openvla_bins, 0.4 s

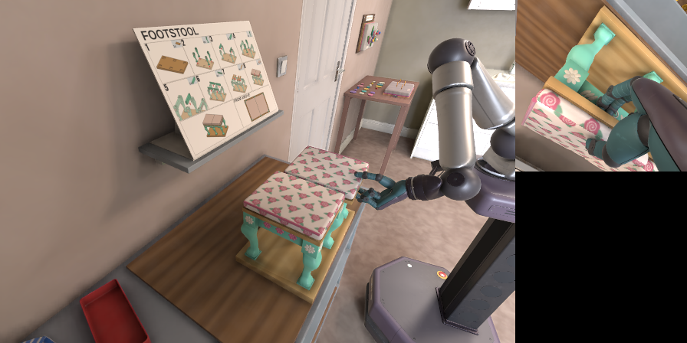R 290 29 748, -84 -39 39, -6 77 63, 30, tips 15 24 124, 24 69 125, 6 69 125, -10 43 56, -22 42 51. Base. Camera 659, 1 -84 -55

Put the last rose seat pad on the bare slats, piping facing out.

127 128 128 127 129 127 92 126 101 137 130 143 131 129 142 132 128 128 128 128 128 128 128 128 128
